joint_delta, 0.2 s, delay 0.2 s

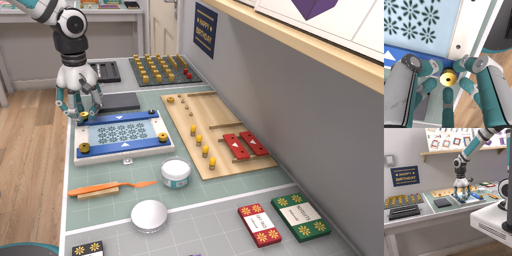R joints -11 -5 135 0 51 -112, 399 64 42, 0 0 -100, -54 84 0, 38, tips 0 -26 146, 25 -8 146, 16 21 146, -16 22 146, -25 -8 146. Torso joints 505. Base. Camera 230 -668 462, 51 66 -55, 81 -58 6

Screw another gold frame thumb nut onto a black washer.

R501498502501497023491t500504500i496502500m497496500r504495500l504501500 B500500500
